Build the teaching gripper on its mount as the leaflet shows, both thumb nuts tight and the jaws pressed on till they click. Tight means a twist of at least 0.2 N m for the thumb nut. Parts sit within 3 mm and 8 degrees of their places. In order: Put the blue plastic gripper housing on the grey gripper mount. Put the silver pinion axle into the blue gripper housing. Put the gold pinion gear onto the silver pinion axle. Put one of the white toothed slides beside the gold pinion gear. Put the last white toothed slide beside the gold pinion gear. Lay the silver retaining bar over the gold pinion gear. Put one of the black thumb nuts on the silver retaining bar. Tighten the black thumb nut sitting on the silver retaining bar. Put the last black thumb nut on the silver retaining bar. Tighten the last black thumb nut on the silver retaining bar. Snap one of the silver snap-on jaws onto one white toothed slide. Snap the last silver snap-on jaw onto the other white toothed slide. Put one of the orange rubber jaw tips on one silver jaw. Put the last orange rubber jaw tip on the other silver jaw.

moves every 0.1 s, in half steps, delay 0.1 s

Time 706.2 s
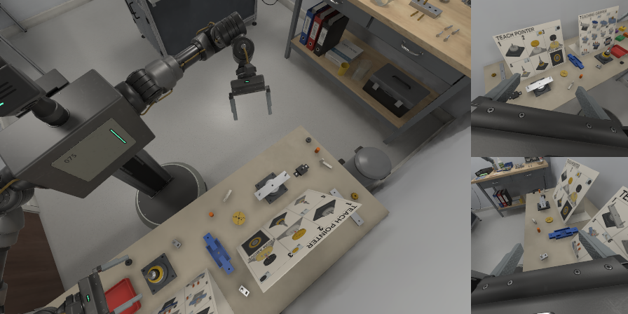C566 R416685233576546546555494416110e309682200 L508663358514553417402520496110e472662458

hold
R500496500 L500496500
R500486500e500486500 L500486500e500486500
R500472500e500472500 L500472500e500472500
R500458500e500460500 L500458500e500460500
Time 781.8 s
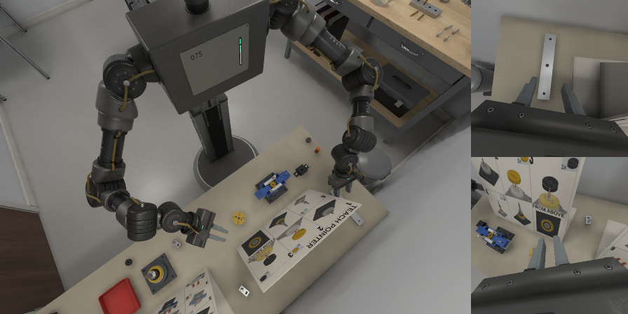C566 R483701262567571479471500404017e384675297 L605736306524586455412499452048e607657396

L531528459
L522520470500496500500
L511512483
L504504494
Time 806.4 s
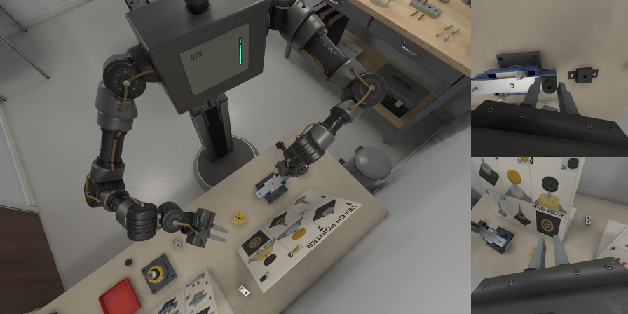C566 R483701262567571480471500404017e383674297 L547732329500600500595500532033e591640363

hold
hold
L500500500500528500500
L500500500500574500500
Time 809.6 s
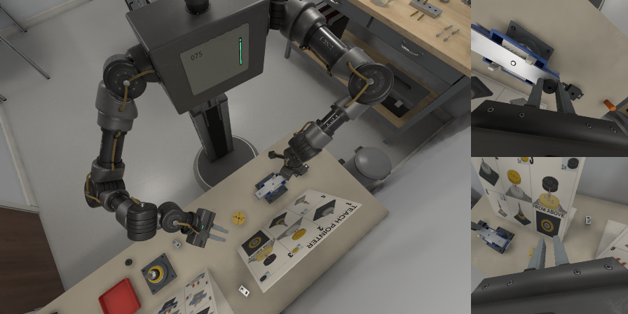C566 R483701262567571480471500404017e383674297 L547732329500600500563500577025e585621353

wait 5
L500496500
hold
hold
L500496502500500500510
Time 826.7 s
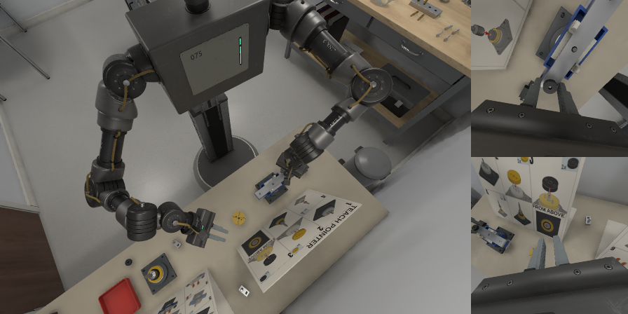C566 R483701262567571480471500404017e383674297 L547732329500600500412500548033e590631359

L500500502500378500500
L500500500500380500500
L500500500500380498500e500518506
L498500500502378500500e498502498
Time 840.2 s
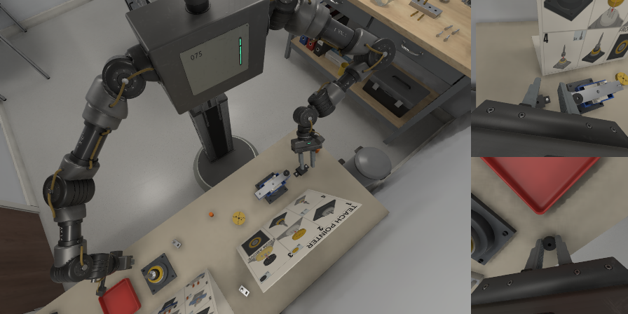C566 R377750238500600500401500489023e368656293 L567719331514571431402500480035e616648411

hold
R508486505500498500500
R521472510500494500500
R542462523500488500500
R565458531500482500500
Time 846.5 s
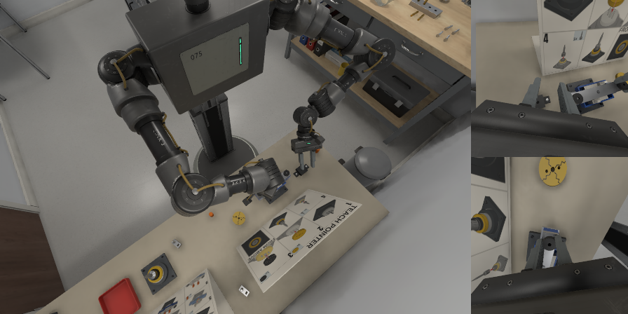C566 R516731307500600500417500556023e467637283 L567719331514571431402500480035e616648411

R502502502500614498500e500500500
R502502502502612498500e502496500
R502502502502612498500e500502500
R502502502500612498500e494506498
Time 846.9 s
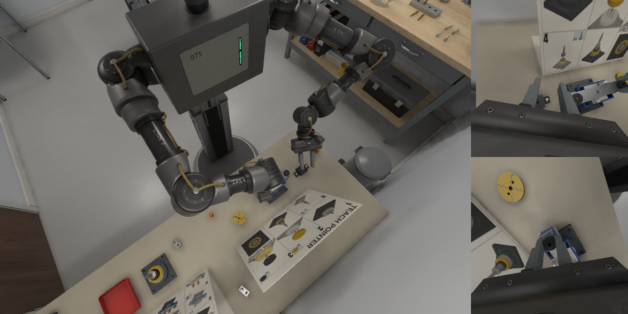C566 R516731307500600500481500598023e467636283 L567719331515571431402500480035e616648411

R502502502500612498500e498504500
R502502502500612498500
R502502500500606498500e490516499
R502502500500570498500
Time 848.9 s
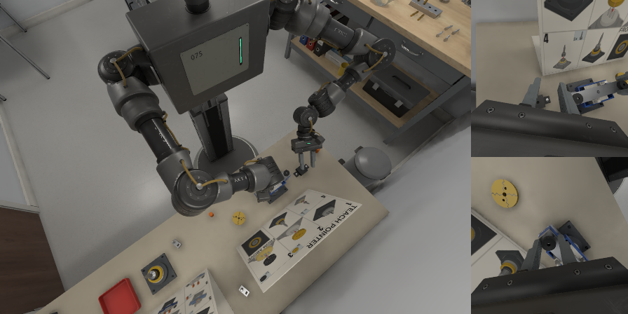C566 R516731307500600500476500597033e469631284 L567719331514571431402500480035e616648411

R500500500500380500500
R500498500500380500500e517464507
R498498500500380500500
R500498500498380500500e506482504
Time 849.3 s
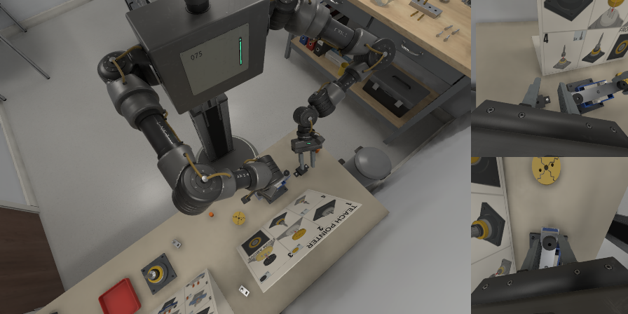C566 R516731307500600500412500548033e472625285 L567719331514571431402500480035e616648411

R500500502500380500500e500502500
R500500500500380500500
R498502498500380500500e500500500
R500500498500380498500e498500498
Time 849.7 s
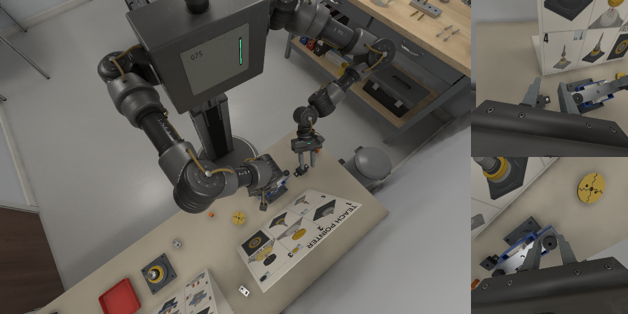C566 R516731307500600500406500467033e474623285 L567719331514571431402500480035e616648411

R500500500500378500500e496502498
R500498500498380500500e496502498
R500500502498380500500
R498500500500380500500e498504498
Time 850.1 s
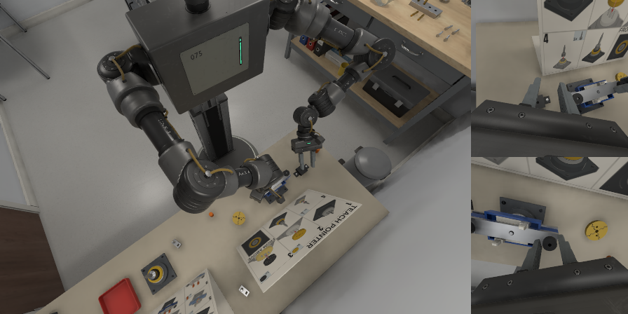C566 R516731307500600500461500408033e474623285 L567719331515571431402500480035e616648411

R500500500500380500500
R500500500500382500500e494502496
R500498500500380500500e500502500
R500500500500378500500e500502500
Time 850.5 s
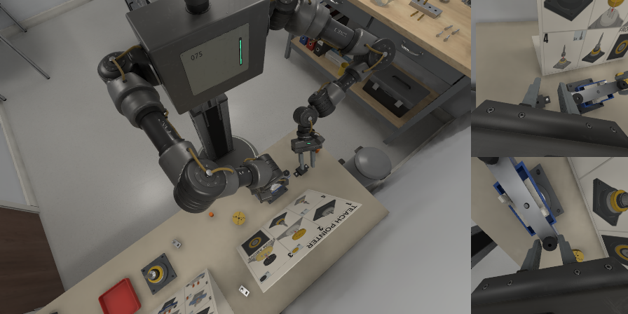C566 R516731307500600500542500409033e474623286 L567719331514571431402500480035e616648411

R500500500500380500500e500502500
R500500500500380500500
R500500500500380500500
R500500500500388500500
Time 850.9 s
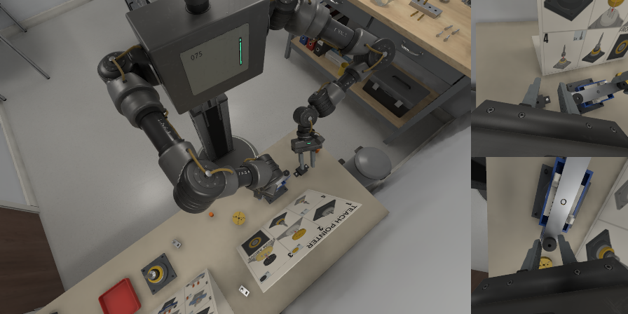C566 R516731307500600500596500471033e474623286 L567719331514571431402500480035e616648411

R498500502500424500500
R500498500
hold
R500500500500500500467
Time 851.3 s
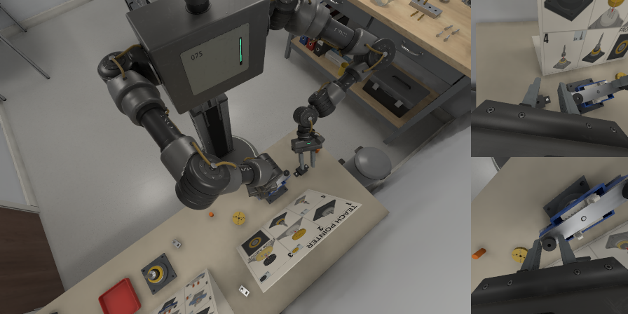C566 R516731307500600500597500524033e476619287 L567719331514571431402500480035e616648411

hold
hold
hold
R500500500500508500500
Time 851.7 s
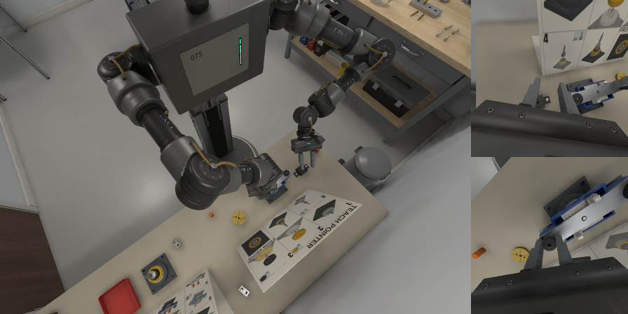C566 R516731307500600500597500524025e477619287 L567719331514571431402500480035e616648411

R500500500500546500500
R500500500500590498500
R500500500500614498500
R500500500502622500500
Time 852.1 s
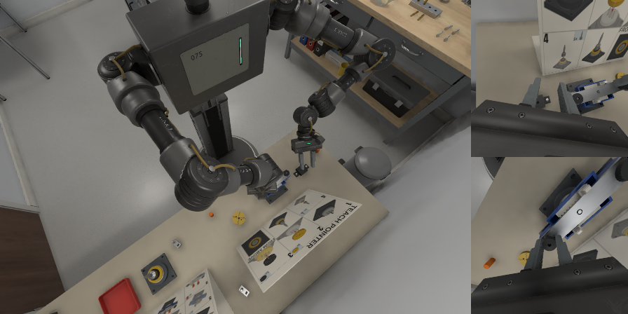C566 R516731307500600500600500495025e475621286 L567719331514571431402500480035e616648411

R500500500502620498500
R500500500500620498500
R500500500500620500500
R500500502500620500500
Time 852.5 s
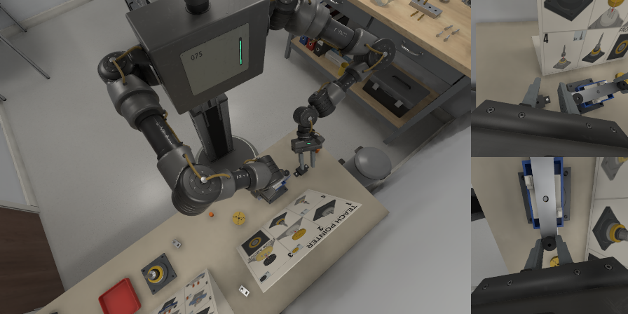C566 R516731307500600500563500422025e471628284 L567719331514571431402500480035e616648411

R500500502500620500500
R500500502500620500500
R500500502500622500500
R500500502500620500500e488520499
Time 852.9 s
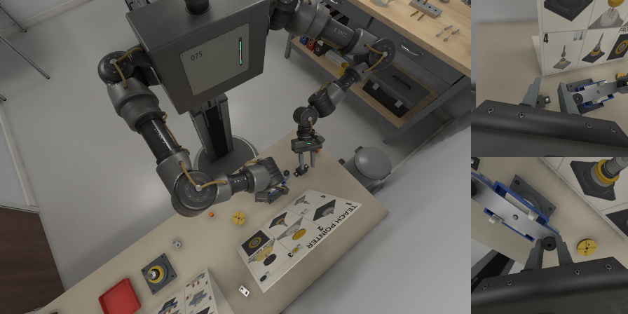C566 R516731307500600500484500401025e468634283 L567719331514571431402500480035e616648411

R500500502502620500500e498504500
R500500502500618500500
R500500502500618498500e498500498
R500498502502620498500e498500498
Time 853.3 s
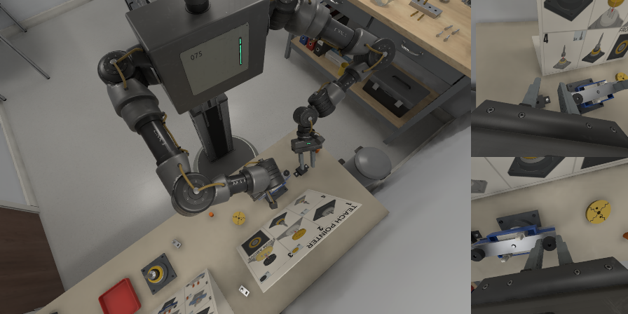C566 R516731307500600500416500445025e467637284 L567719331515571431402500480035e616648411

R500498502502620500500e502496500
R500498502502620500500e498504500
R500498502500622498500e498498498
R500498502500622498500e500494498
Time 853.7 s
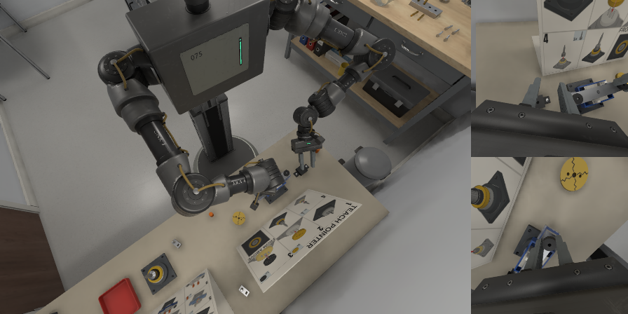C566 R516731307500600500403500524025e467637284 L567719331514571431402500480035e616648411

R500498502502620498500e500496498
R500498502502618498500e498498498
R500498502502620498500e500502500
R500498502500620500500e500500500
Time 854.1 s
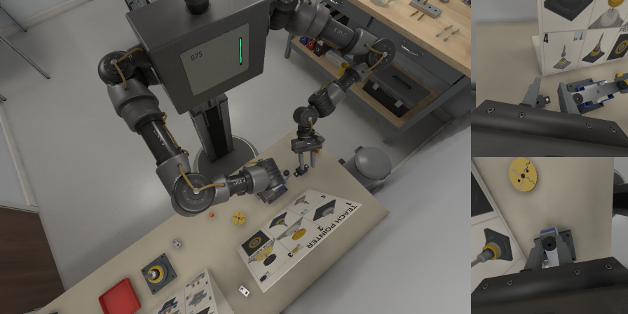C566 R516731307500600500454500589025e467637283 L567719331514571431402500480035e616648411

R500498502500620500500e498502500
R500498502502620500500
R500498502502620500500
R500498502500612498500e490524501
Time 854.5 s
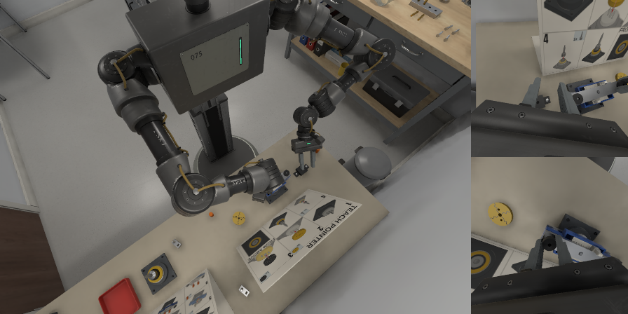C566 R516731307500600500535500594025e466638284 L567719331515571431402500480035e616648411

R500498502500576498500
hold
R500498500502506500500
hold
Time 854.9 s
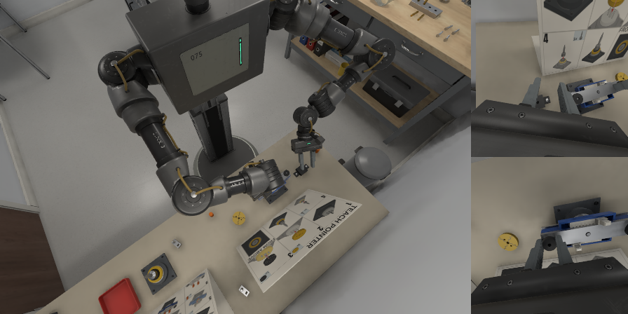C566 R516731307500600499578500563025e465641284 L567719331514571431402500480035e616648411

hold
R500498500500500500510
R500498502500500500508
hold
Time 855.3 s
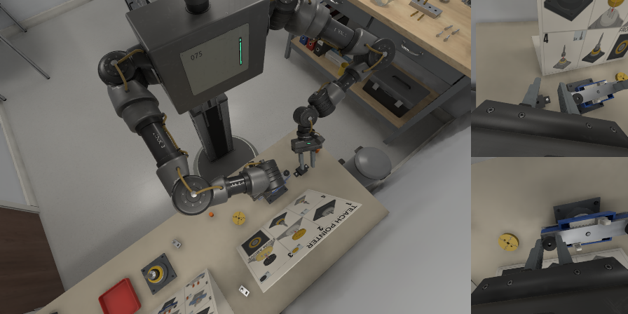C566 R516731307500600499578500562025e465641284 L567719331514571431402500480035e616648411

hold
R500500500500474500500
R500502498500430500500
R500502498500396500500
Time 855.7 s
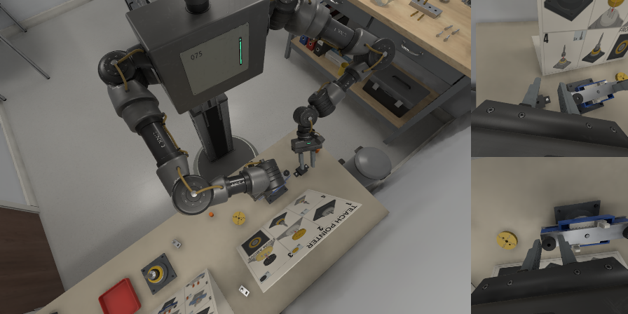C566 R516731307500600500570500571033e465641284 L567719331514571431402500480035e616648411

R500500500500382500500e510468497
R500500500500378500500
R500498500500380500500
R498500502500380500500
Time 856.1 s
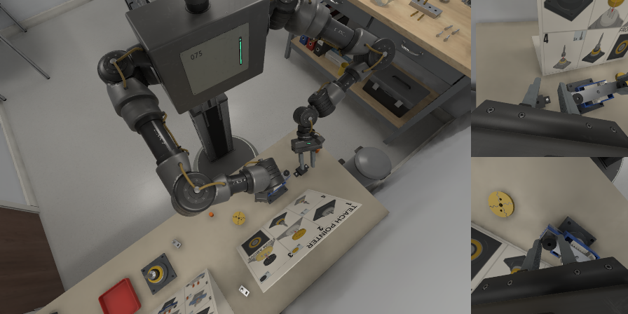C566 R516732307500600500497500600033e467636284 L567719331515571431402500480035e616648411

R500498500500380500500e514464501
R500500500500380500500
R500498500498380500500
R500500500500382500500e514468505
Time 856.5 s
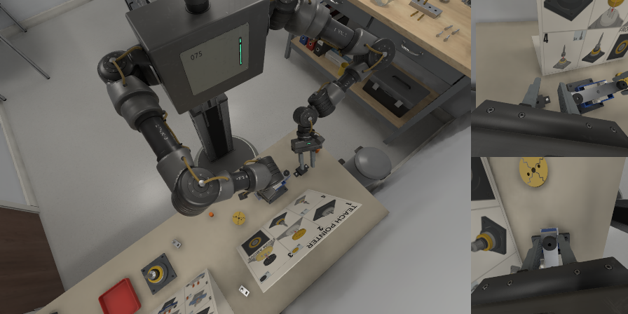C566 R516732307500600500423500564033e470630284 L567719331514571431402500480035e616648411

R500500500500382500500
R500500500500382500500
R500498500500382500500e506482504
R498498500500380500500e498498498
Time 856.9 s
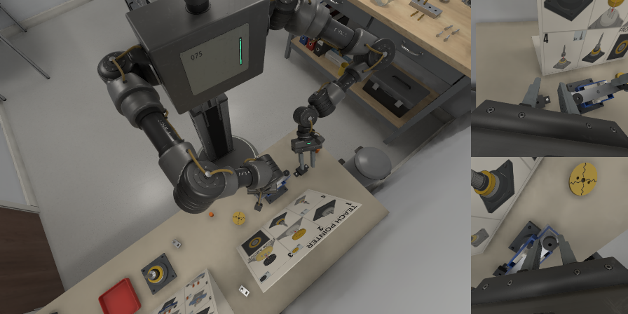C566 R516732307500600500401500487033e474624285 L567719331514571431402500480035e616648411

R500500500500380498500
R500500500500380498500e498502498
R500498498498378500500e496502498
R498500500498378500500e500504500
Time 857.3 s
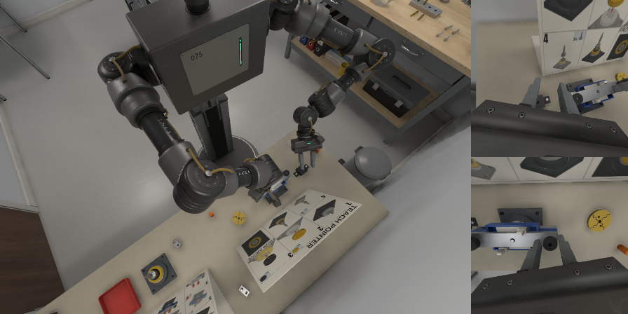C566 R516731307501600500443501418033e474623285 L567719331514571431402500480035e616648411

R500500500500380500500e500502500
R500500500500380500500e500500500
R500500500500380500500e500502500
R500500500500378500500e500502500
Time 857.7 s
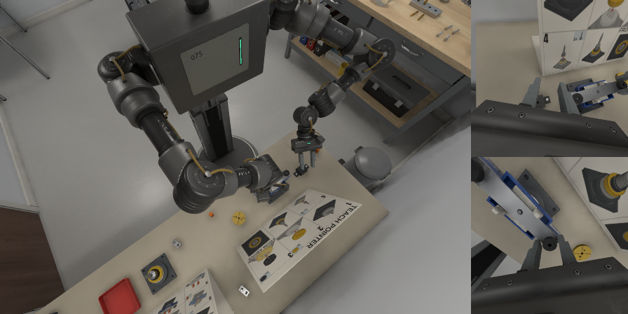C566 R516731307500600500512500401033e474623285 L567719331514571431402500480035e616648411

R500500500500380500500e500498500
R500500500500380500500e502498502
R498500500498380500500e502494502
R500500500500382500500
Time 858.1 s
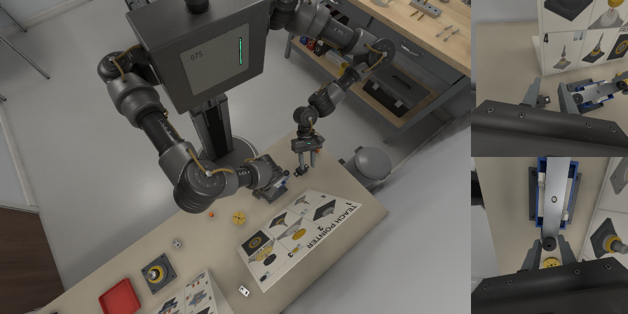C566 R516732307500600500588500452033e474623285 L567719331515571431402500480035e616648411

R500500500500380500500
R500498500500406500500
R498498502500448500500
hold
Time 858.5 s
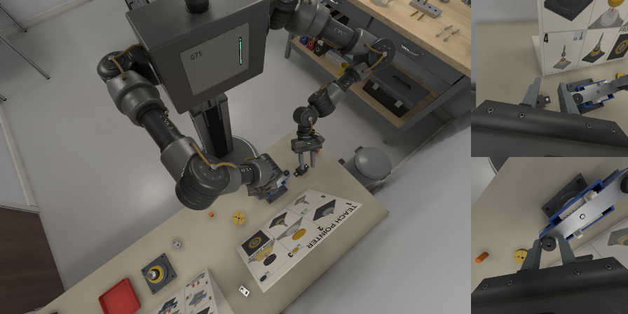C566 R516731307500600500598500521033e476619287 L567719331514571431402500480035e616648411

R500500500
R500500500500502500467
hold
hold
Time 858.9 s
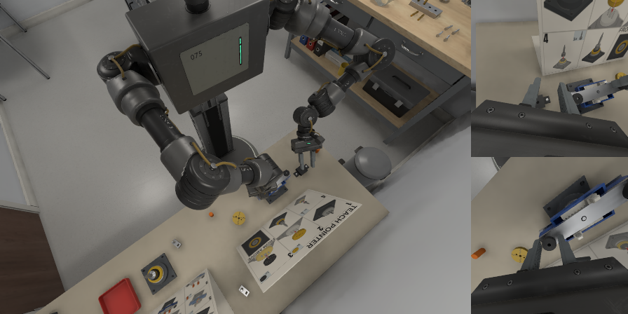C566 R516731307500600500597500524033e477619287 L567719331514571431402500480035e616648411

R500500500
hold
hold
R500500500500524500500
R500500500500568500500
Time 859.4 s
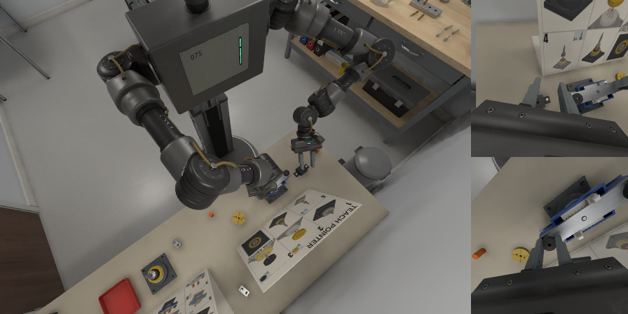C566 R516731307500600500597500524023e477619287 L567719331514571431402500480035e616648411

R500500500500604498500
R500500500500618498500
R500500500500620500500
R500500500502620500500
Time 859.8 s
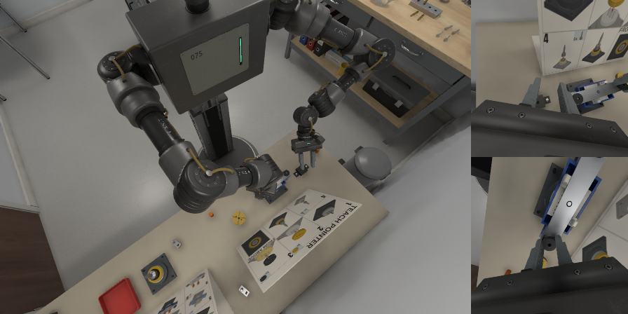C566 R516731307500600500597500474023e473624285 L567719331514571431402500480035e616648411

R500500500500620498500
R500500500502620500500
R500500500502620500500
R500500500502622500500e488524497
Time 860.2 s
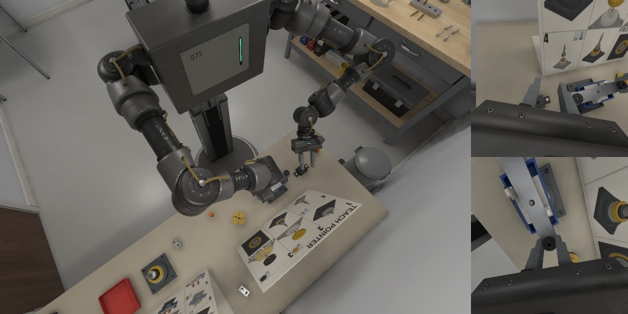C566 R516731307500600500536500407023e470630284 L567719331514571431402500480035e616648411

R500500502500622498500
R500500502500620498500
R500500502502620498500e488524499
R500500502502620500500e496510500
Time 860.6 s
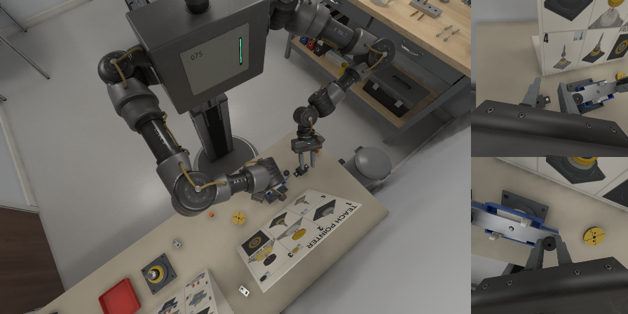C566 R516731307500600499455499411023e467636284 L567719331514571431402500480035e616648411

R500500502502620500500e496502498
R500500502502620498500e498502498
R500500502502618498500e498502498
R500500502500620498500e496502498
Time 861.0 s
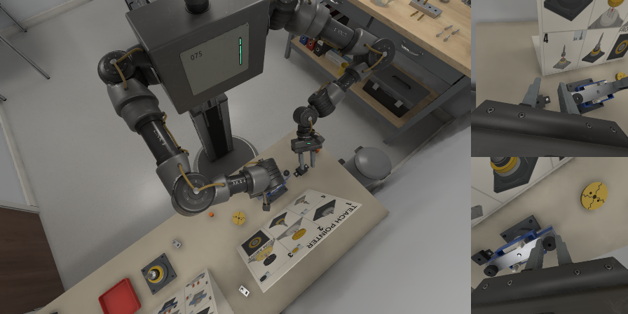C566 R516731307500600500407500464023e467637284 L567719331514571431402500480035e616648411

R500500502500622498500e498502500
R500500502500622498500e498502500
R500500502500622498500e500502500
R502500502500620498500e496504498
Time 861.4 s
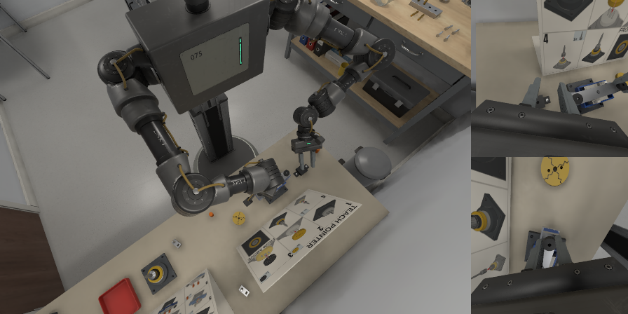C566 R516732307500600500416500554023e467637284 L567719331515571431402500480035e616648411

R502500502500618498500e502496500
R502500502502620498500e498498498
R502500502502620498500e500496498
R502500502502620500500e498504500
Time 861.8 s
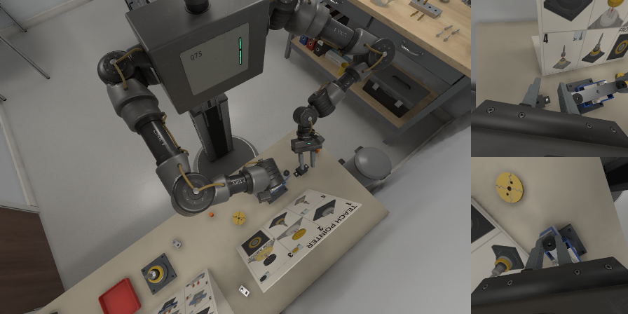C566 R516732307500600500483500599023e467637284 L567719331515571431402500480035e616648411

R502500502502620500500
R502500502500620498500
R502500500500596498500e488520499
R502500500500550498500
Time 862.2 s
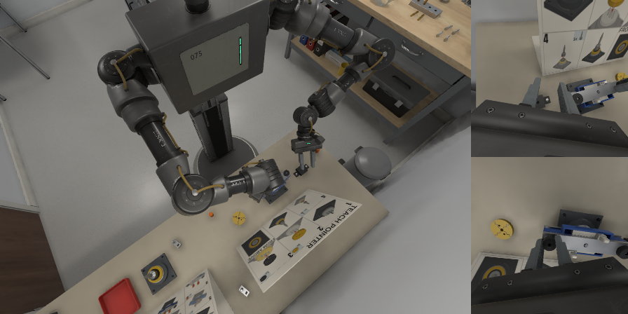C566 R516732307500600500562500578023e466640284 L567719331515571431402500480035e616648411

hold
R502498500502502498500
hold
hold
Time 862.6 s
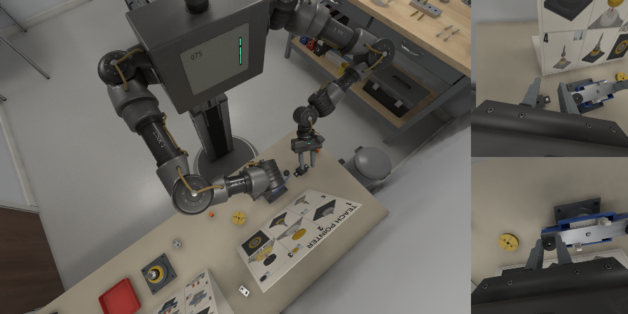C566 R516732307500600500578500563023e465641284 L567719331514571431402500480035e616648411

R502500500500500498510
hold
hold
hold
